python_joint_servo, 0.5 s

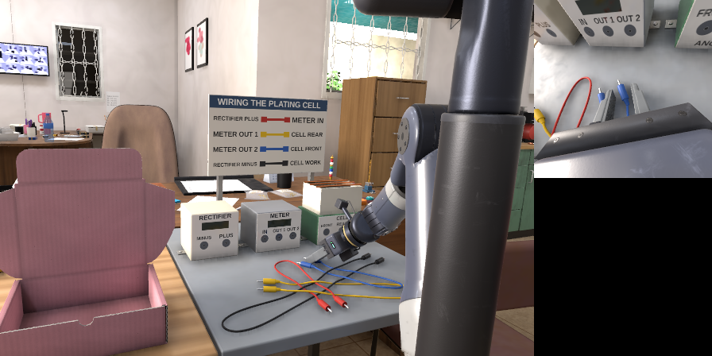R joints 26 27 95 62 43 -95, 578 -103 15, 68 34 -65, 45 -89 0, 31. Torso joints 218. Base. Camera -258 402 396, 90 -39 -18, -39 -92 3
arm.servo_j([0.455, 0.467, 1.651, 1.086, 0.752, -1.653])
arm.gripper.move(0.031)
torso.move(0.218)
base.move(0.000, 0.000, 0.000)

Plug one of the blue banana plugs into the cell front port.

arm.servo_j([0.455, 0.468, 1.650, 1.086, 0.752, -1.652])
arm.gripper.move(0.000)
